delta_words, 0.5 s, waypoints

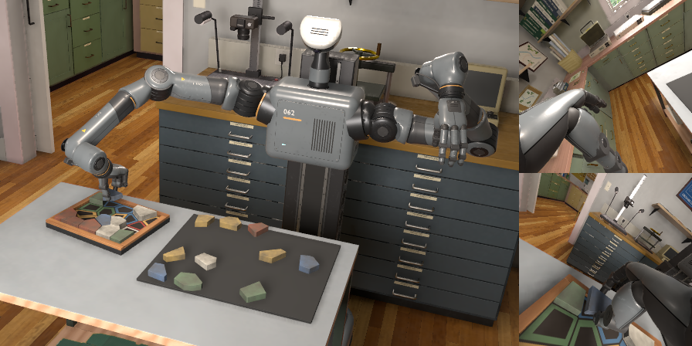R -406 927 1777, 1 99 17, 42 -16 89, 19, tips 17 21 124, 25 68 125, 6 45 64, -13 42 57. L 507 606 1493, 0 100 0, 1 0 100, 96, tips 17 13 122, 29 -106 123, 6 -107 125, -18 -107 121. Base. Camera 990, 3 42 91, 100 -6 0

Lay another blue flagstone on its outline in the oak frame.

R right 3 down 3 near 1 tipnear 1 cw 1 tipleft 1 close 15t501508499i499493498m500500500r500500500 L right 0 B500500500
